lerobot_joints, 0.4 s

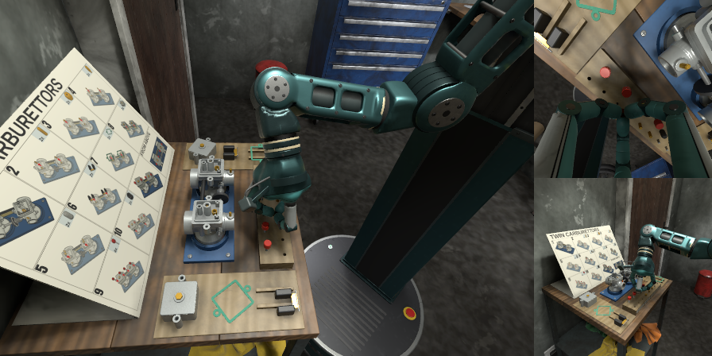R joints 41 11 86 40 -107 80, 381 -172 58, 0 0 -100, -38 -93 0, 5, tips 0 -11 136, 10 6 136, -9 5 136. Torso joints 836. Base. Camera 657 40 520, -52 -46 -72, -72 69 8
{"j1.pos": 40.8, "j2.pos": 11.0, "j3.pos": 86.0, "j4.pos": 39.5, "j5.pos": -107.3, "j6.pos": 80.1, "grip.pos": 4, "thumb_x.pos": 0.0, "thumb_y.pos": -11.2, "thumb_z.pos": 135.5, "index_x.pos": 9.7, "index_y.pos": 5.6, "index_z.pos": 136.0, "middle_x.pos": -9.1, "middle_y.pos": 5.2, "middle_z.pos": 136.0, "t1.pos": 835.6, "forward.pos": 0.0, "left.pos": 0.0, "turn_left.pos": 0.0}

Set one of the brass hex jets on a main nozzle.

{"j1.pos": 39.4, "j2.pos": 25.1, "j3.pos": 75.5, "j4.pos": 38.2, "j5.pos": -112.9, "j6.pos": 70.5, "grip.pos": 0, "thumb_x.pos": 0.0, "thumb_y.pos": -9.0, "thumb_z.pos": 134.2, "index_x.pos": 6.6, "index_y.pos": 3.8, "index_z.pos": 133.8, "middle_x.pos": -5.6, "middle_y.pos": 3.6, "middle_z.pos": 133.9, "t1.pos": 835.6, "forward.pos": 0.0, "left.pos": 0.0, "turn_left.pos": 0.0}
